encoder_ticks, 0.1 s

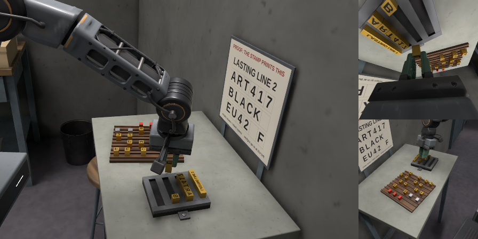R joints -3 33 91 22 56 -92, 563 88 945, 1 31 -95, -99 12 3, 15. Torso joints 477. Camera 512 -533 1369, 9 89 -45, 99 -6 8
2010,2427,3081,2299,2686,1001,15,477

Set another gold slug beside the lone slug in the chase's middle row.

2049,2450,3047,2314,2743,852,0,477
